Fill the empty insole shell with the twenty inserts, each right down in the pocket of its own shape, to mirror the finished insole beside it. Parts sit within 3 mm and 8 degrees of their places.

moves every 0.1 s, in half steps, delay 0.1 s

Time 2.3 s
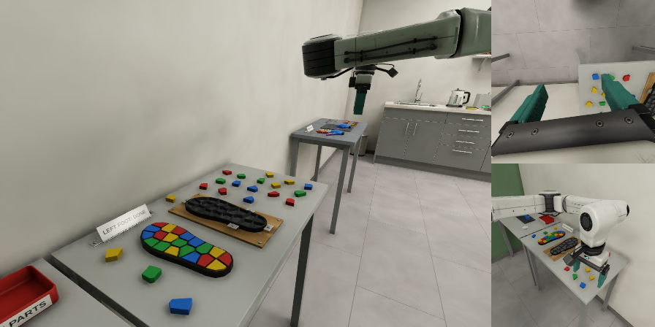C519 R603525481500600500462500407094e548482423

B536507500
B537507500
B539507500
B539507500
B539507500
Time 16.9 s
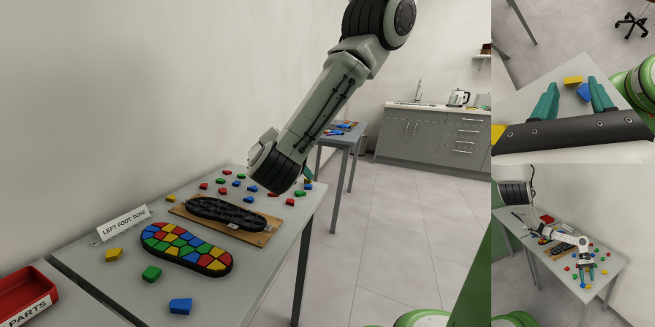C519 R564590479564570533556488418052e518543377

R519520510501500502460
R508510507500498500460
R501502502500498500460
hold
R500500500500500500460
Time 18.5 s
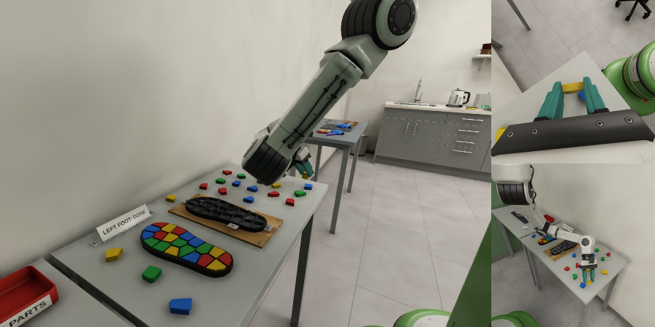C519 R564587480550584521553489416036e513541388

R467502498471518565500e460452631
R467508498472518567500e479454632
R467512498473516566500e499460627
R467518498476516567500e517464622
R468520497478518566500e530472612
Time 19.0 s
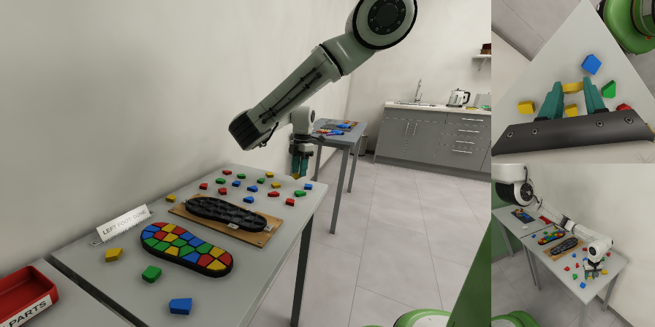C519 R556588479495600492544495411036e505530421

R476516498482516554500e534482587
R481512499488510539500e529490559
R490506499494506522500
hold
R499500498
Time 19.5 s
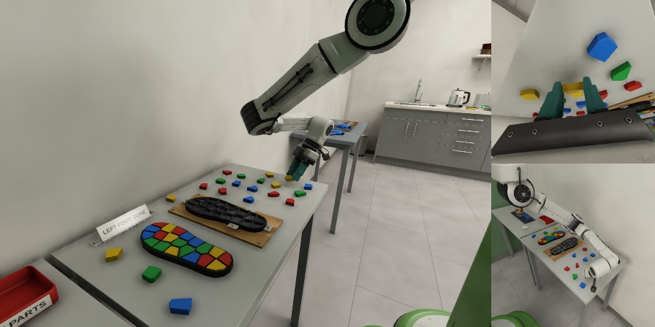C519 R550592479453587482535500406036e512525441

hold
hold
R502510499
R500520500
R500522500
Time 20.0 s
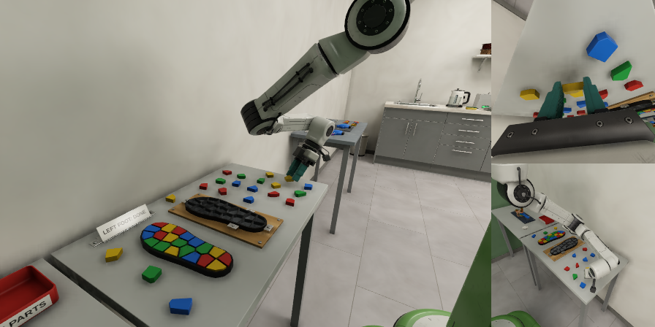C519 R550593479453587482535500406036e512525441

R500516500502500499513
R502510499
hold
hold
hold
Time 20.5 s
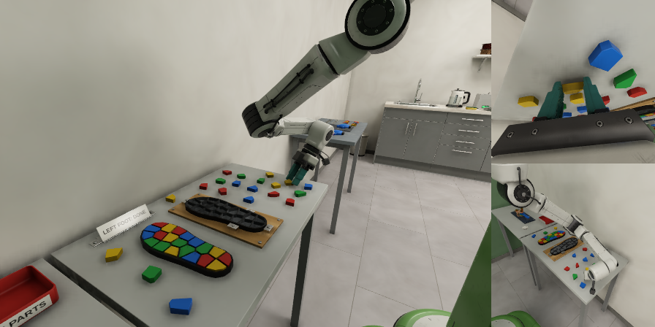C519 R550596479453587483535500406040e513527440

R500498500
R500494500
R500478500501500495500
R500462500504500491500
R498470501
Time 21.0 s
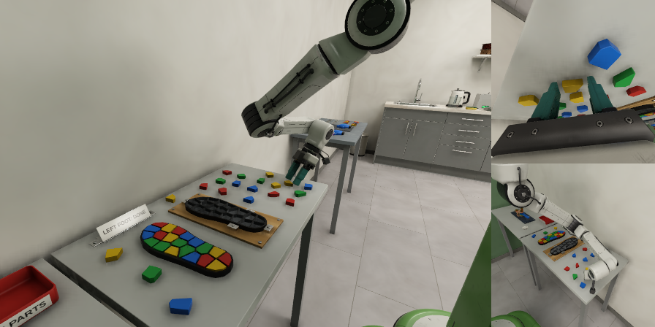C519 R550595479455587483535500406049e512526439

R500488500501500497500
hold
hold
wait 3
R503500501
hold
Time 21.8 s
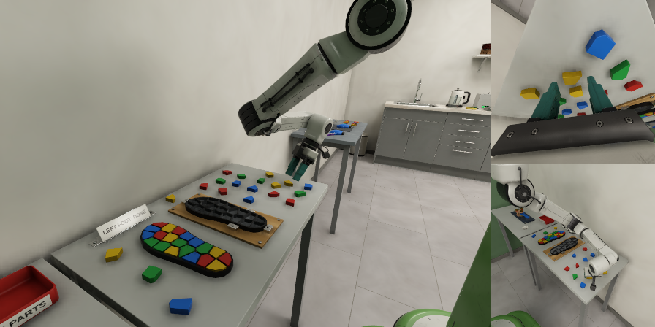C519 R550591479457589484535500406049e510525438

hold
hold
R498500501501512495495e487488498
R496502500503526489500
R494502501504538479500
R494502501504546467500
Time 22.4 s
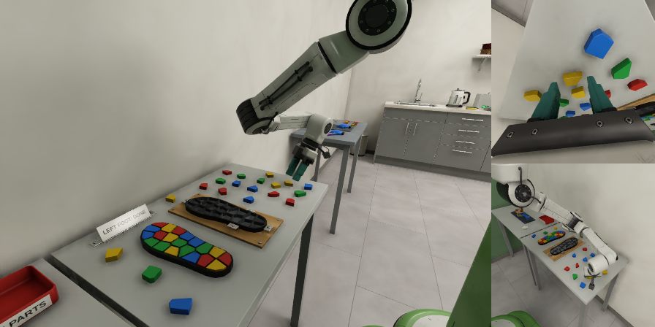C519 R550591479459591489526500404049e507524437

R492500502503550457500e441466437
R494500501501548453500e445468432
R494502501498540457500
R496504500496528465500
R498502501496516481500
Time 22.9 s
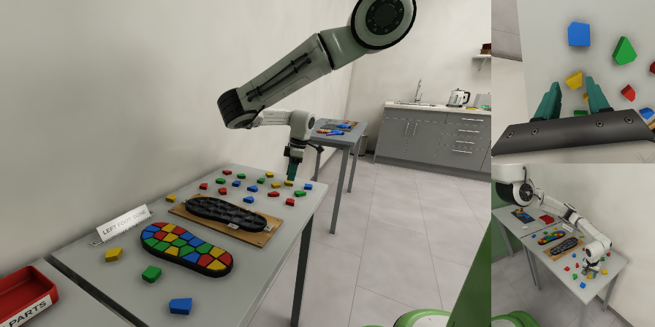C519 R548592480491600501485500401044e495517422

R501500502499506494500
hold
hold
R496506498500502500500
R496514498500504500500
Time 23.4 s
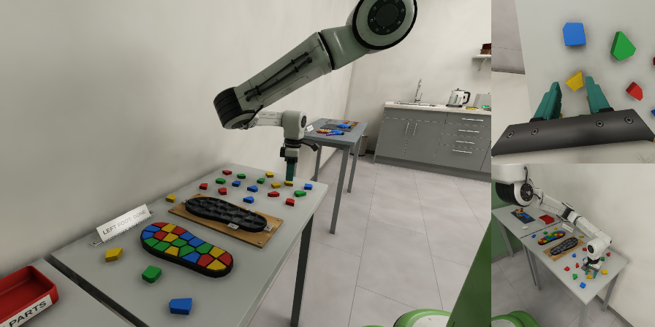C519 R548592480500600500478500402044e494517420

R496522498500504500500
R500524500500502500460
R500516500500500500460
R500506500500500500460
R500500500500500500460
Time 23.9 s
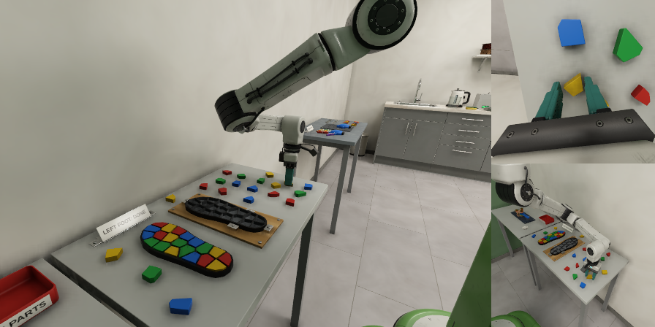C519 R547597480500600500476500403035e495518419

hold
hold
R500496500
R500476500e491484505
R495456496
R478450478500492500500
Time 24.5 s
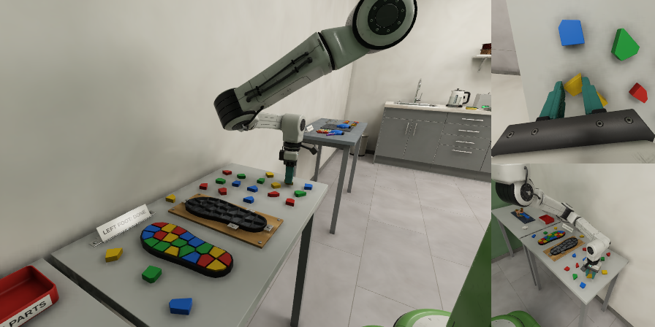C519 R547594480500600500476500403032e494517419

R456456456500484500500
R434470434500478500500e466472409
R419482420498474501500e468468387
R413488412498470501500e477468375
R412492410499470498500e486466372
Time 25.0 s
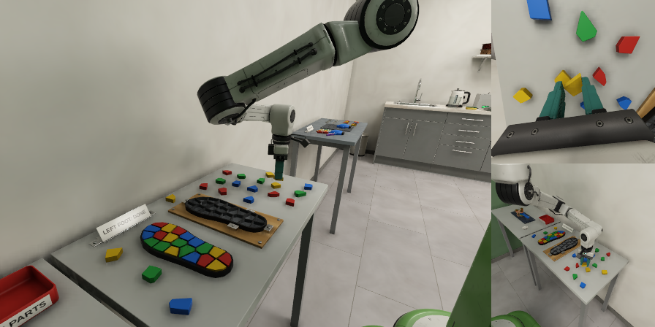C519 R532585465500600500493500400032e486510401

R412496410499470498500
R410500411500470500500
R412502412498472501500e517468384
R412506412498472501500e521466396
R412510410500470500500e528468401
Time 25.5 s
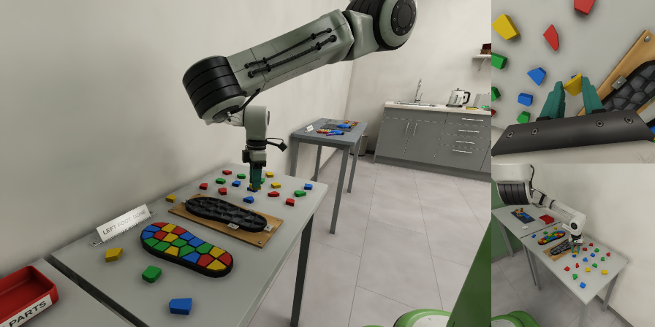C519 R509585441500600500520500402032e487502368

R413512414500470500500e532474410
R428514431500476500500e529484435
R451518450498484501500e522494458
R472512472499492503500e511498480
hold
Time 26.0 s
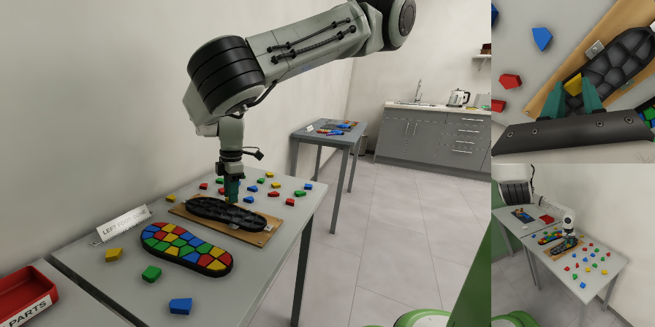C519 R491589423500600500540500408032e494497349

R498500501500500500500
R501500502
hold
R503500501
R501504502500498500500
R501510502
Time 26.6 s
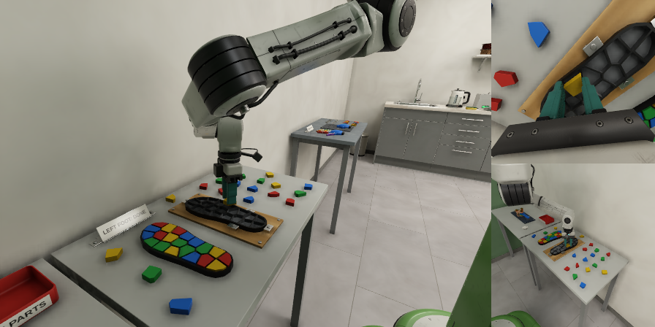C519 R490589423500600500540500409032e494497348

R501514502
R501516502
R500518500
R502514499
hold
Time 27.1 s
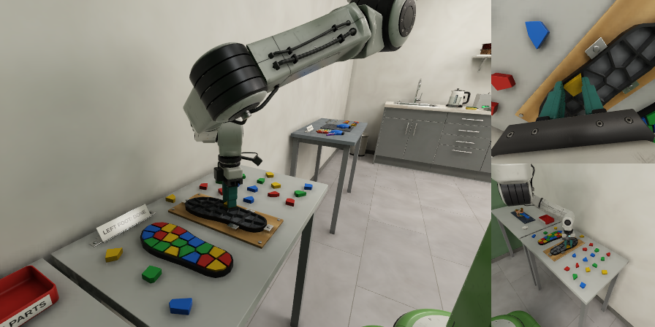C519 R490593423500600500541500409032e495499349

hold
R500500500
hold
R500500500500500500510
R500500500500500500506
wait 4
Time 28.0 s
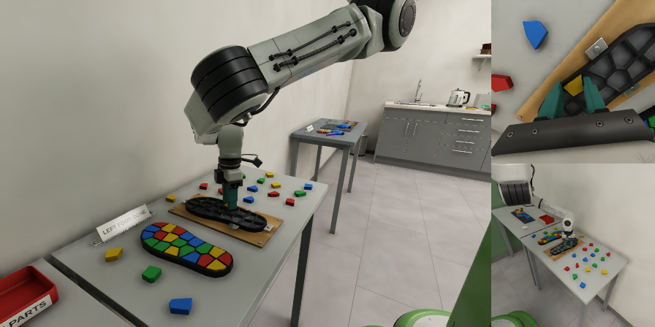C519 R490594423500600500541500409039e495500349

R500496500
R500482500
R503468505500500500505
R515466530500498500500e485490518
R530474561500494500500e476506546
R548484592500492500500e470528577
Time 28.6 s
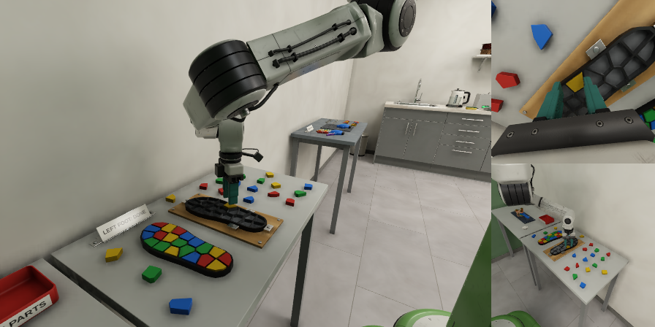C519 R491589425500600500542500409038e494498349

R559490611500490500500e470540600
R565500622500488500500e475548618
R561508617500488500500e487550618
R551524597500490500500e499548599
R538532570500494500500e508540574
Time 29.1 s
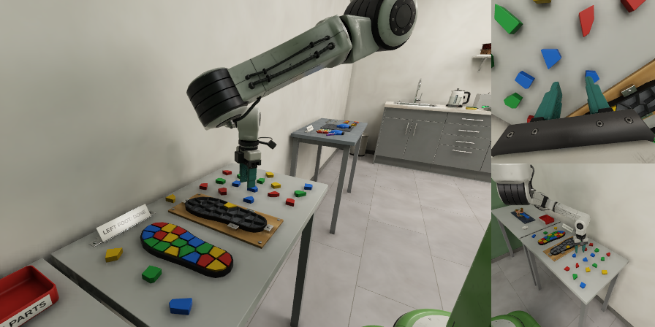C519 R506587453500600500550500413043e487508375

R521524536e507524540
R507510512
hold
hold
R500498500
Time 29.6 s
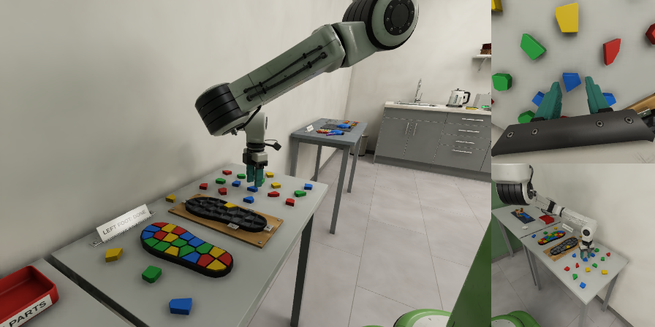C519 R511592463500600500552499415043e489513386

hold
hold
R497498499
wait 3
R497506499
R496514498
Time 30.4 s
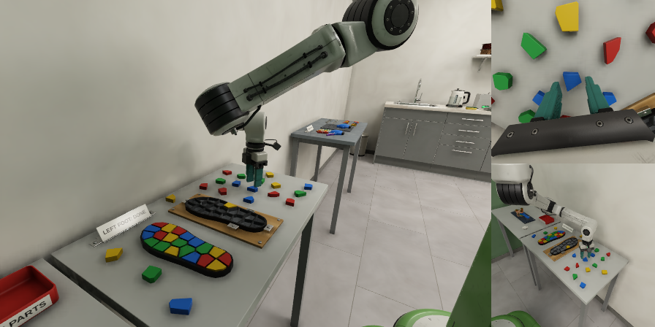C519 R511592463500600500552500415043e488513386

R496520498
R499522498500500500460
R500516500500500500460
R502506499500500500460
R500500500501500502461
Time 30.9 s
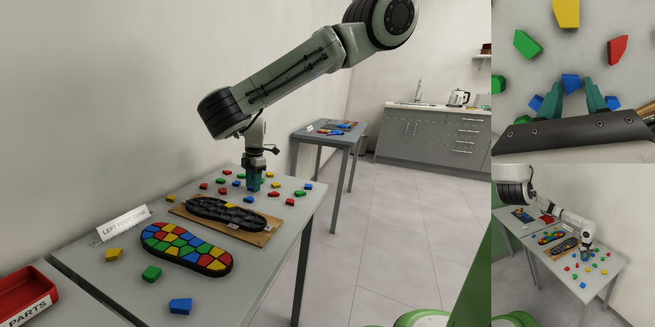C519 R510597462500600500552500415035e490515385

hold
R500500500500500500500
R500496500
R500476500
R500456496500502500500e485474495
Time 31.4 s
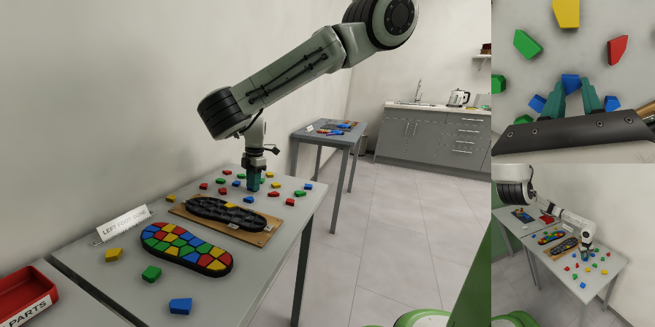C519 R510596462500600500552500415030e490515385

R496450472500518500500
R489456444500538500500
R482468416500558500500
R480482396499572498500e490426411
R477492388499576498500e497420410
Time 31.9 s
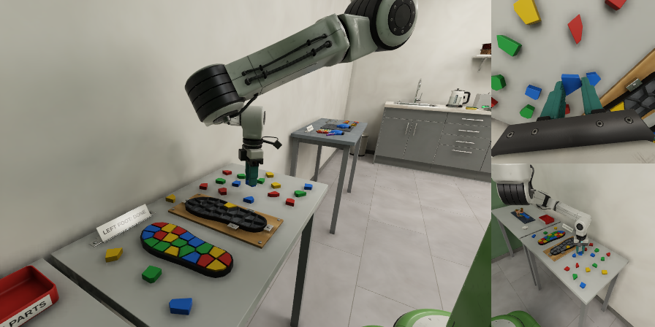C519 R507585449499600500523501403030e486505375

R478498386500578500500e504420415
R478506386500578500500e512424420
R478510390499576498500e514426432
R481516411499562498500
R485518435498546501500
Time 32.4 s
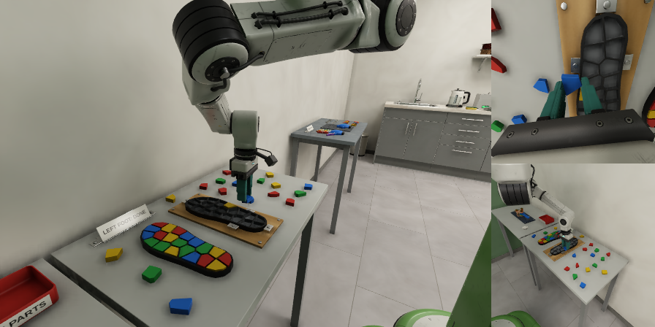C519 R501586420500600500456500410030e487484353

R493512465498526501500
R497504488
hold
hold
hold
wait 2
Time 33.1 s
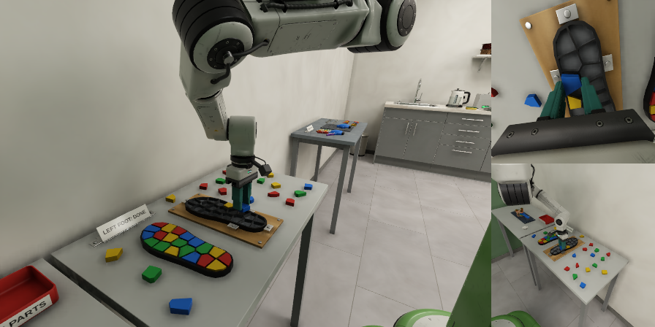C519 R500589414500600499443500418030e489480349

R501500502
hold
hold
R500500500
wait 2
R500502500
R498506501
R498512501
